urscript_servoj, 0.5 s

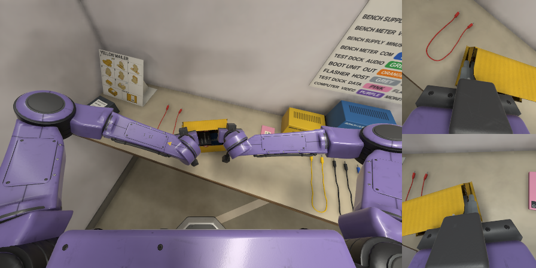R joints 86 44 68 123 -136 -84 127, 526 -111 125, 77 4 -64, 0 -100 -6, 2. L joints 99 23 57 119 -117 -97 155, 506 71 122, 76 11 -64, 20 -98 6, 2. Torso joints 803. Base. Head 0 56. Camera 120 0 687, 56 0 -83, 0 -100 0
servoj([1.4999, 0.7658, 1.1939, 2.1487, -2.3711, -1.4626, 2.2170]) # right
rq_move(250) # right
servoj([1.7253, 0.4034, 0.9942, 2.0705, -2.0377, -1.6874, 2.7125]) # left
rq_move(250) # left
set_torso([0.803])
set_base([0.000, 0.000, 0.0000])
set_head([-0.0009, 0.9780])

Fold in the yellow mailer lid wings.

servoj([1.4413, 0.7974, 1.1564, 2.2255, -2.5539, -1.5502, 2.3500]) # right
rq_move(191) # right
servoj([1.6868, 0.3495, 0.9404, 2.0829, -2.1193, -1.8250, 2.8800]) # left
rq_move(255) # left
set_torso([0.800])
set_head([-0.0026, 0.9770])
